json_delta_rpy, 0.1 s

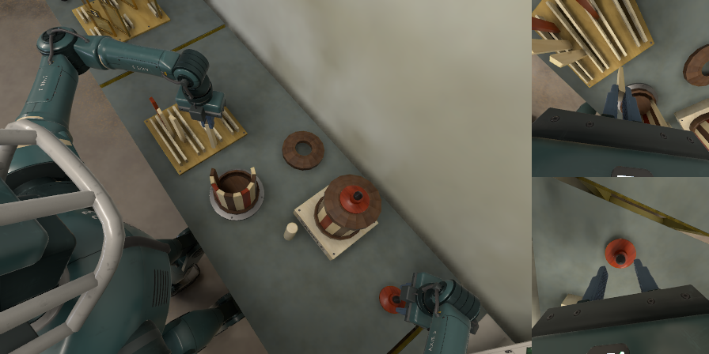R 548 -392 74, 0 0 -100, -84 -54 0, 47. L 396 278 177, 0 0 -100, 68 -74 0, 9. Base. Camera 256 -169 871, 24 30 -93, 81 -58 2

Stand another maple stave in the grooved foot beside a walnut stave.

{"left": {"position": {"x": -8.5, "y": -20.0, "z": -0.9}, "rotation": {"roll": -0.2, "pitch": -0.1, "yaw": -5.4}, "grip": 0.00}}
